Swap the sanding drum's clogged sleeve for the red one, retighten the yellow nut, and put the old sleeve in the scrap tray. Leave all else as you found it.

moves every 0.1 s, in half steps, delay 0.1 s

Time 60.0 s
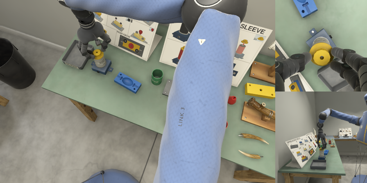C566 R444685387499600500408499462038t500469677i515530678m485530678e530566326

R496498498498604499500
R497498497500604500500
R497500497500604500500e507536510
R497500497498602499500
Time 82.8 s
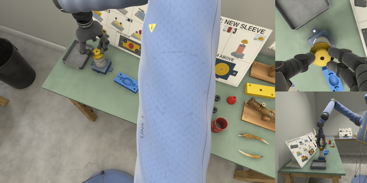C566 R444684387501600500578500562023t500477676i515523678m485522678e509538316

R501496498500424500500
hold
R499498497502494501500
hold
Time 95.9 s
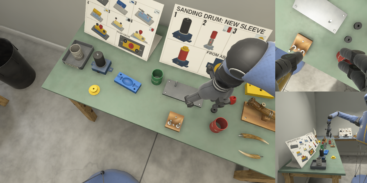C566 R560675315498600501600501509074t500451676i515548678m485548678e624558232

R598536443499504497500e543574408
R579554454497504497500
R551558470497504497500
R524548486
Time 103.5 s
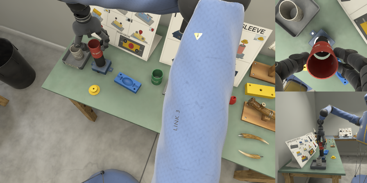C566 R443677387500600501595499530045t500466676i515534678m485534678e526555322

R497512497
R497514497
R496516498
R498520499
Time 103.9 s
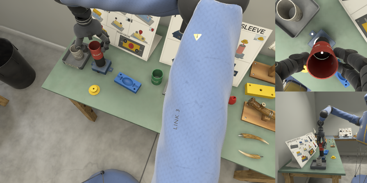C566 R443680387500600501595500530045t500466676i515534678m485534678e526557323

R498528499
R498536499
R499546497
R499548497
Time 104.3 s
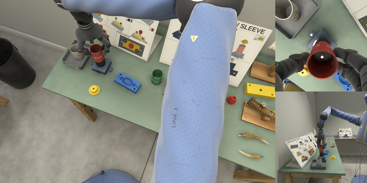C566 R443687387500600501595499530045t500466676i515534678m485534678e526561324

R498542499
R496532498
R496524498
R498516499t500510498i500492498m500492499
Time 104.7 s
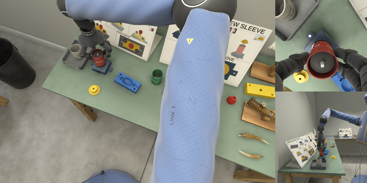C566 R443696387500600501595500530045t500466676i515534678m485534678e526567327

R498508499t500503499i500497499m500497499
R498504499t500499500i500501500m500501500
Rt500498500i500502500m500502500
Rt500497500i500503500m500503500
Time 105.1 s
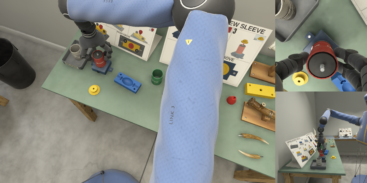C566 R443698387500600501595500530048t500465676i515535678m485535678e526568327

Rt500496500i500504500m500504500
Rt500491500i500508500m500509500
Rm500507500
Rt500495500m500504500
R497494497
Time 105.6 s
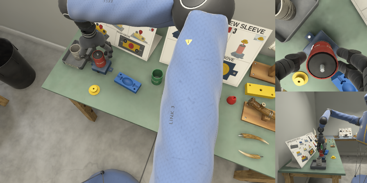C566 R443698387500600501595500530063t500457676i515542678m485543678e526569327

R497478497
R498458499t500504500i500496500m500496500
R498432499t500505500i500495500m500495500
R497416492t500505500i500495500m500495500e497448481
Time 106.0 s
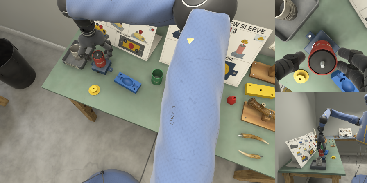C566 R443694387500600501595500530064t500456676i515543678m485543678e526566326

R491420465t500505500i500495500m500495500
R485440436t500502500i500498500m500498500
R482468413498498499500t500507499i500494499m500494499
R479492403t500502500i500498500m500498500
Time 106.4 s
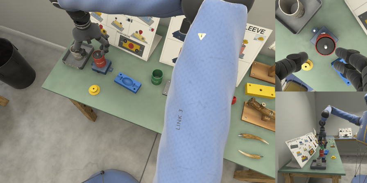C566 R442679381500600502595500530053t500462677i515538678m485537678e528555322

R479518405t500506499i500495499m500495499
R481540410t500498500i500501500m500501500
R484564427i500501500
R488580444496500498500t500497501
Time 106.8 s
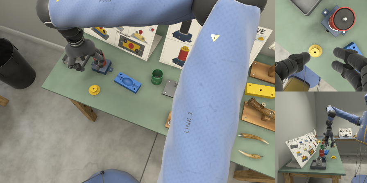C566 R438681361500600502595499531045t500466676i515534678m485533677e532555321

R492586464e491554525
R493584477497500501500e492554523
R496564489
R498546495
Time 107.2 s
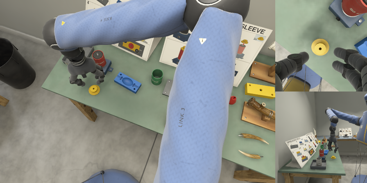C566 R436699353501600500595499531049t500463677i515535678m485535678e530566326

R498520499
hold
hold
hold
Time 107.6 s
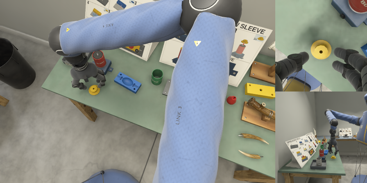C566 R436705353500600500595500531049t500463677i515535678m485535678e530570327

hold
R496514498t500502499i500499500
R495530498t500506499i500496500m500497500
R495536496t500502500i500499500m500499500
R496532498t500505499i500496499m500496499
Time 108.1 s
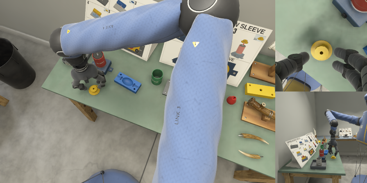C566 R436708352500600500595500531047t500465676i515534678m485535678e529572328

R497528497t500502500i500497500m500498500
R499520497t500510501i500489501m500490501
R499510497t500510501i500490501m500490501
Rt500506500i500490500m500489500
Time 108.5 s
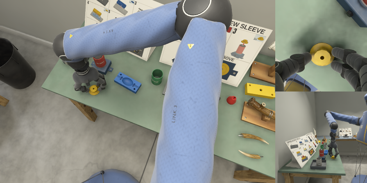C566 R436715352500600500595500531037t500470676i515529678m485531678e528577329

Rt500501500m500494500
Rt500505498i500497499m500498499
R498496499t500511496i500495498m500496498
R498480499500498500500t500516495i500491497m500492497
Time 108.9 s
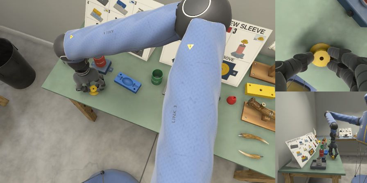C566 R436715352500600500595500531026t500474677i515522679m485523679e528577330

R498458499500494500500t500515495i500490496m500490497
R497432501501484498500i500489496
R498412504501476498500
R499400508500470500500e504426471
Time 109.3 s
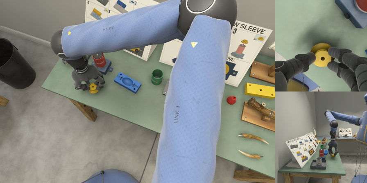C566 R436707353500600500593500536023t500478676i515523678m485524678e529571328

R501398513500468500500
R505400524500466500500
R505406537498466499500
R511422555498468499500
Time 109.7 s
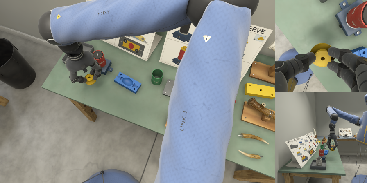C566 R437684357500600501581499559023t500478676i515523678m485524678e530552320

R512438571500468500500
R517462586500468500500
R518484593500468500500
R518508589501470498500
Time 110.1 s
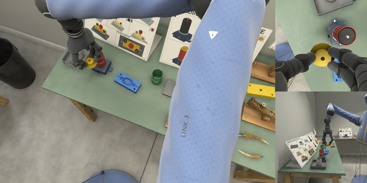C566 R440674370500600500567500574023t500478676i515523678m485524678e528548318

R514524576503472499500
R508534545503478499500
R504534519503486499500
R499520502
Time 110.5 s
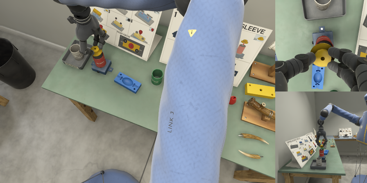C566 R443678386500600499551500586023t500478676i515523678m485524678e523550320

R497506497502498501500
hold
hold
hold
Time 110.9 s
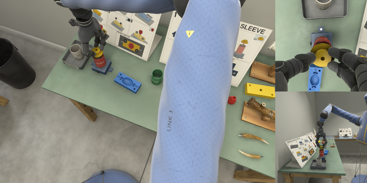C566 R444681386500600500548500587023t500478676i515523678m485524678e523552321

hold
R496500498
R496504498
R496508500
R496508498
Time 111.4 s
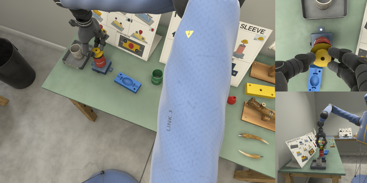C566 R443682386500600500549500587023t500478676i515523678m485524678e523552321

R496506498
R499506497
R499506497
R499506497m500489496
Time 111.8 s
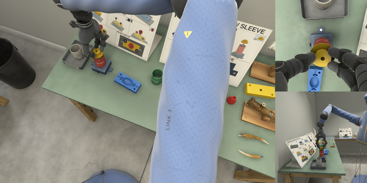C566 R443684386500600500549500587023t500478676i515523678m485524678e522553322

R496506498
R496504498
R498502499
R498498499
hold
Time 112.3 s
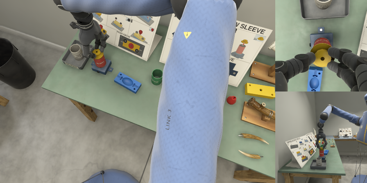C566 R443685386500600500549500587023t500477676i515523678m485523678e522554322

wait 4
R496498498500524500500
R496500498500550500500
R496500500498576499500
R496500500498592499500
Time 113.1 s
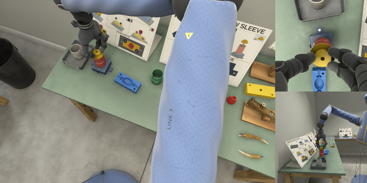C566 R443685386500600500563500578023t500477676i515523678m485523678e524556323

R497500501500602500500
R497500501500604500500
R497498501498604499500
R497498501498604499500
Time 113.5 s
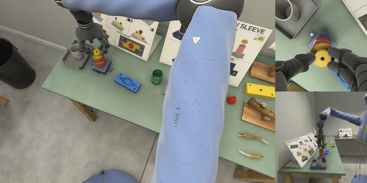C566 R443685387500600500598500518023t500477676i515522678m485523678e528564326

R497498501500604500500e508538512
R499498502500606500500
R499498502498604499500
R500498500498604499500
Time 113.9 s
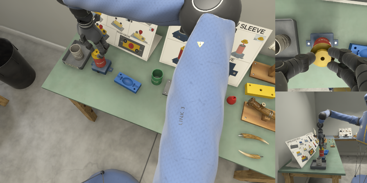C566 R443685387500600500584500446023t500477676i515523678m485523678e530572328

R500498500500602500500
R500498500500604500500e506532507
R501498498498604499500
R499498497498600499500
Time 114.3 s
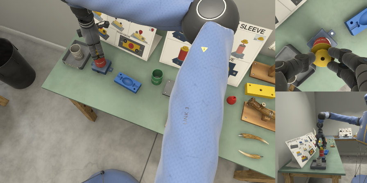C566 R444685388499600500524500403023t500478676i515523678m485524678e533579329

R499498497500600500500e503516503
R499498497500594500500e496492500
R499498497498592499500
R499498497498590499500
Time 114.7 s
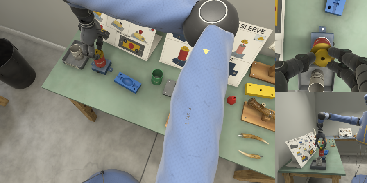C566 R444685388499600500454500411023t500478676i515523678m485523678e534581329

R499496497498590499500e498498499
R499498497500592500500e496488498
R497496497500596500500
R497496497500596500500e504512502
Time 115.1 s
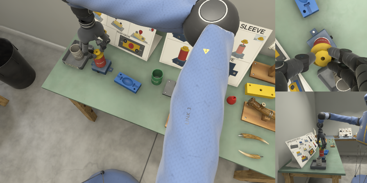C566 R445685387500600500409500459023t500478676i515523678m485523678e534581329

R499498497500594500500e496492498
R497498497500590500500
R497496497499588502500e503516503
R496496498499590502500e500498500
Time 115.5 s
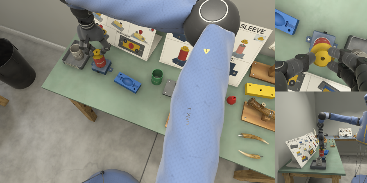C566 R444685387500600501403500525023t500477676i515523678m485523678e534582329

R496498498500592500500e494490499
R496498498500596500500
R496498498500598500500t500509497i500492498m500493498e498514504
R496498498500594500500t500503499i500498499m500498499e494490499
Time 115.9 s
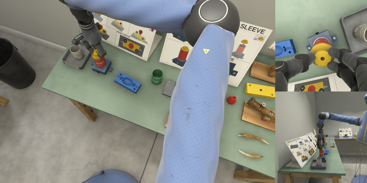C566 R444685386500600501440500580023t500477676i515523678m485523678e534582329

R496498498500590500500t500499500i500501500m500501500
R496496498500564500500t500498500i500503500m500502500
R498498499500528500500t500497500i500504500m500503500
R498498499500506500500t500495500i500504500m500504500
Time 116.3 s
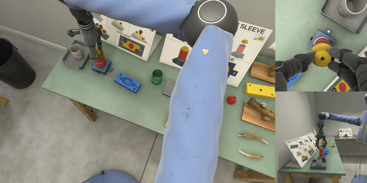C566 R444685386500600500497500600027t500475677i515524678m485525678e534582329

Rt500493500i500506500m500505500
R498496499500474500500t500495500m500503500
R498496499500438500500i500502500e498496499
R498496499502414501500
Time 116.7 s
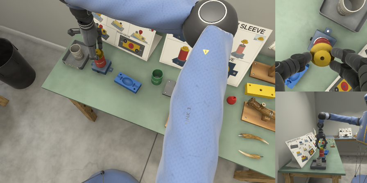C566 R444685386500600500493500600039t500469677i515530678m485529678e534582329

R496496498502404501500
R498494499500402500500
R498496499501400498500e489472495
R498496499503402499500
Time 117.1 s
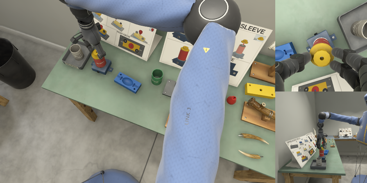C566 R444685386500600500433500574039t500468677i515530678m485530678e534579329

R498496499500400500500
R500498500500398500500e487472494
R497496501500396500500
R498496499502398501500
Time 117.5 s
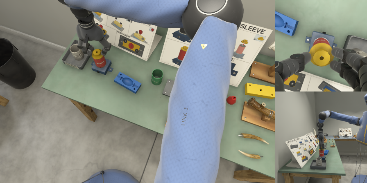C566 R444685387500600500400500510039t500468677i515530678m485530678e531572327

R498498499502398501500e486468492
R498498499502396501500
R496496498500396500500
R496498498500396500500e477468492
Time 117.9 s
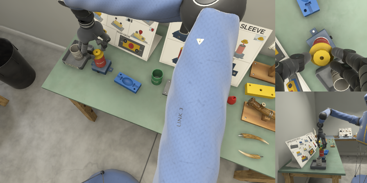C566 R444685387499600500420500440039t500468677i515530678m485530678e529564325

R498498499500396500500
R496496498502394501500
R496496498502392501500e473462488
R496498498502392501500
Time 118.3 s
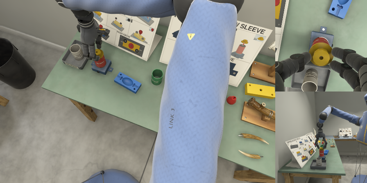C566 R444685387500600499484499401039t500468677i515530678m485530678e524556323

R496498498502392501500
R498498499502394501500e464464486
R498498499500394500500
R497496497500392500500
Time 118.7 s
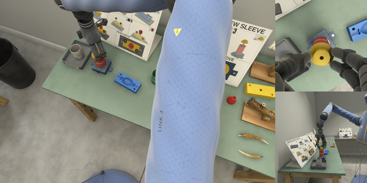C566 R444685387500600500559500419039t500468677i515530678m485530678e517547320

R497496497502392501500
R497498497502390501500
R499500497502390501500e453466482
R499500497500388500500
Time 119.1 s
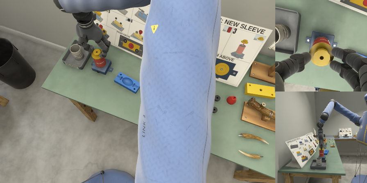C566 R443685387500600500600500495039t500468677i515530678m485530678e506537315

R499498497500386500500
R497500497502386501500t500508500i500492500m500493500
R499500497501386503500t500502500i500499500m500499500
R499498497499408502500t500505498i500496499m500497499
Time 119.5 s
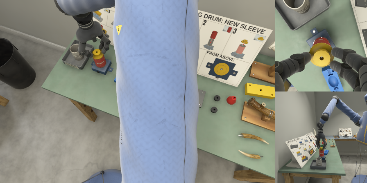C566 R443685387501600500578499563037t500470677i515529678m485529678e498532311

R497498497500450500500t500503498i500496498m500499499
Rt500504498i500495498m500498499
Rt500504499i500494498
Rt500504499m500497499
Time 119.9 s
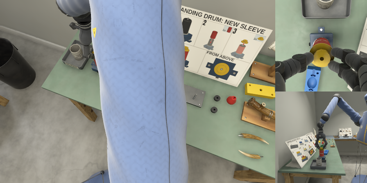C566 R443685387500600500545499590031t500474675i515529678m485526677e492529309

R499498497500520500500t500505499i500493499
R498498499500562500500t500507498i500491498m500496499e538528523
R498498499498596499500t500507498m500495499
R500498500498608499500t500508498i500489497m500494499
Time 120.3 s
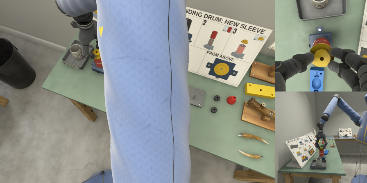C566 R443685387500600501568499573030t500475675i515529678m485525677e499532312

R498498499500614500500t500509497i500489497m500494499
R498498499500614500500t500510497i500488497m500494499
R498498499500614500500t500511497m500493499
R496498498498610499500i500487496m500493498
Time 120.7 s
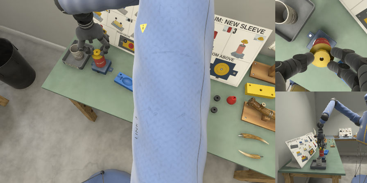C566 R443685387500600500600500510029t500475675i515529678m485524677e508538315

R496498498498608499500e534544522
R496498498500608500500
R496498498500608500500
R496498498500608500500e530548520
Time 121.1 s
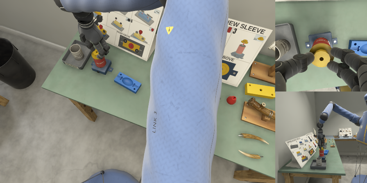C566 R444685387500600500576500435029t500475676i515529678m485523677e516547319

R496498498498608499500
R499498497498608499500t500512496i500491498m500491498
R499498497500606500500i500494499e526546516
R499498497500604500500t500512496m500491498
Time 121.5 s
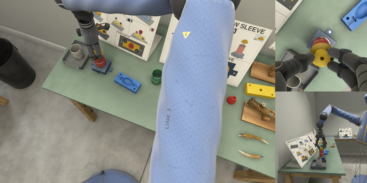C566 R444685387500600499509499400024t500476676i515522676m485524677e523556323

R497498497500602500500m500490497e518540513
R497498497498604499500
R497498497498604499500
R497498497498602499500e515540511
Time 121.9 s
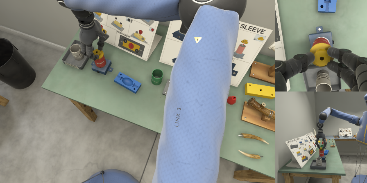C566 R444685387499600500438500422024t500475676i515521677m485523677e528564325

R497498497500604500500
R497498497500602500500
R497498497498604499500e506540511
R496498498498604499500
